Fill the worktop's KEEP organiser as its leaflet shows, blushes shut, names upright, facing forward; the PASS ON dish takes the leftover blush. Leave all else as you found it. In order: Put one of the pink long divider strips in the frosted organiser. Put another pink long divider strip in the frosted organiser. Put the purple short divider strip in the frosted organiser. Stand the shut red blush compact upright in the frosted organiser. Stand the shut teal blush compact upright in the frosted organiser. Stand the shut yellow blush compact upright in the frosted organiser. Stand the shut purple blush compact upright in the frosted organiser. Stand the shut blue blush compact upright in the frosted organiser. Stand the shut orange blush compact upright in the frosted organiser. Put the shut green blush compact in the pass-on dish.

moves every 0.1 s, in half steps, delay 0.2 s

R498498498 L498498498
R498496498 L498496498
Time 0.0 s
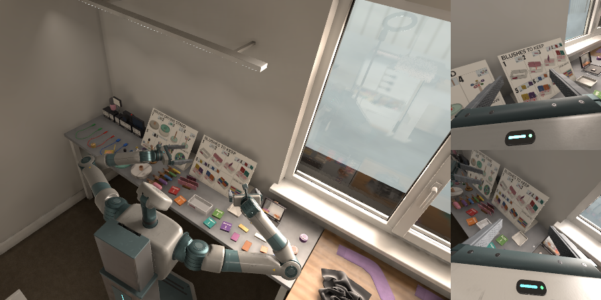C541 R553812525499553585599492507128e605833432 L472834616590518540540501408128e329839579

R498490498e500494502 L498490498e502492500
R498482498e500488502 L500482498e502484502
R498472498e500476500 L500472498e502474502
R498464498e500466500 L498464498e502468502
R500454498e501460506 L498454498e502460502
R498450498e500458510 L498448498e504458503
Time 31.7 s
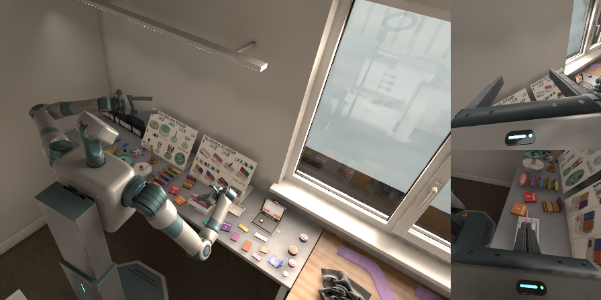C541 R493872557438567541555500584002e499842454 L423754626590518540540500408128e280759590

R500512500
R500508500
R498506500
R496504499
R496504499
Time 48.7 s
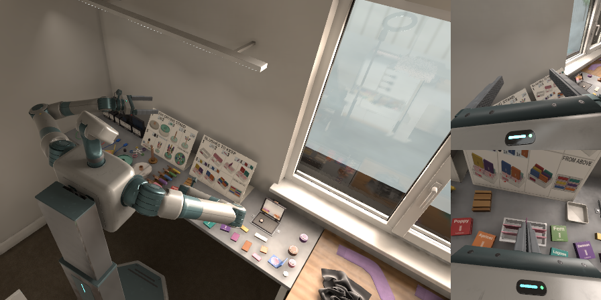C541 R498876560534579551583500445002e538800474 L423754626590518540540500408128e280759589

R498520498
hold
hold
R500500498500500502511 L510528488491498506460
R500496498 L520560479481498515460
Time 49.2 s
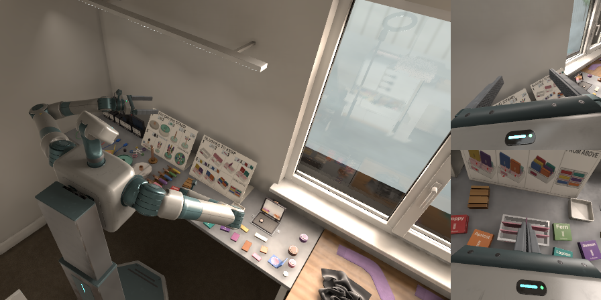C541 R498881560535578551583500445002e536802473 L423754626590518540540500408128e280759589

R500476498 L532590472473496521460
R502450498 L537608468468494527476
R508434489500500498500 L538618462466492528500
R521432476 L536622462466490530500
R542438453503502496500 L536622462466490530500
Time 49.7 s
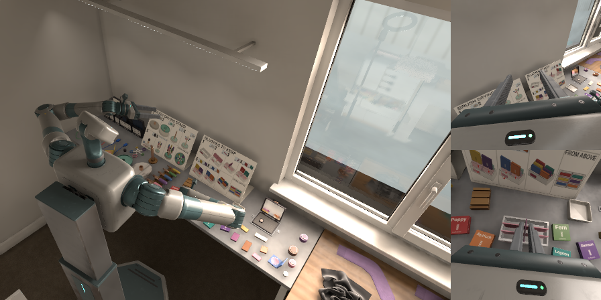C541 R498876560534579551583500445013e539799473 L429771622585537537543490410074e289763595

R564448431503502494500e543448425 L536620462468488530500
R577454415505502493500e543444404 L534620462468488530500
R582458410505502493500 L532620461470486531500
R582462410505504493500 L531622463470486531500
R582464410505504493500 L531620463472484529500
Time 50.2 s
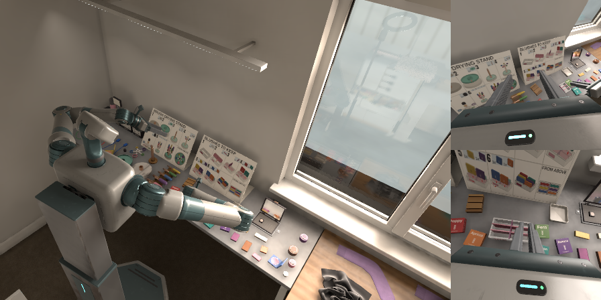C541 R508864549537577552583498444013e546790460 L436796614572562531553480418074e304768601

R582466410503504493500 L530620463474484530500
R582466410504502491500 L528618463474484530500
R582468410506502491500 L527618464474482532500
R581470408505502493500 L527618464476482532500
R583470408505504493500 L527618464478482530500
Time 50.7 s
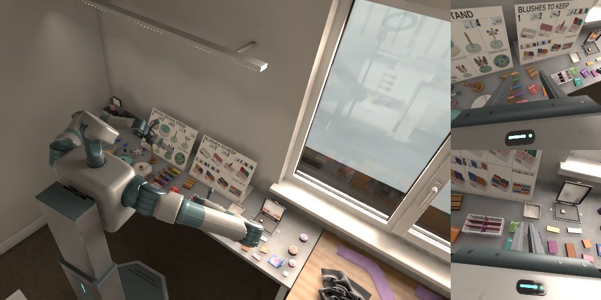C541 R529855527543572555581496442013e551773427 L444827606549584521569477432074e330779605

R582470410505504493500 L527616464480482531500
R582474410504502491500 L525616466480480531500
R580478412504502491500 L525616466480480531500
R570482420503502493500 L525614466482480531500
R556486433503502494500 L525612466484482530500
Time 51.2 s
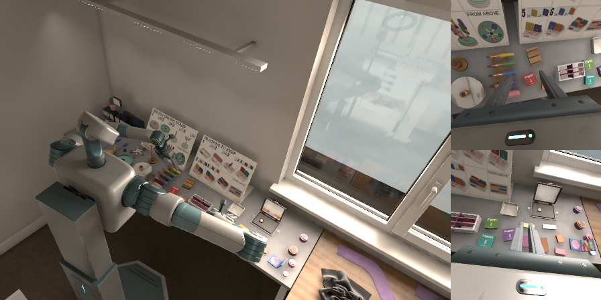C541 R549850506549567556579493440013e546755403 L451855598524597510583485447074e353789602

R535492458 L522600470487484526500
L517584475490486522500
L509550485
L501520494499496506500
hold
